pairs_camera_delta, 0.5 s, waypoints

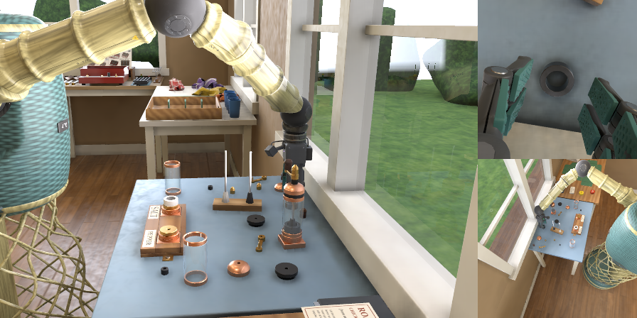R 155 89 1245, 0 95 30, -2 -30 95, 59. Base. Camera 1310, 1 -95 -30

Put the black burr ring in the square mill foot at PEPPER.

position x=-1 y=+28 z=+8 rotation rx=-0.1 ry=-0.7 rz=+0.4 | base forward=+0 left=+0 turn_left=+0.0
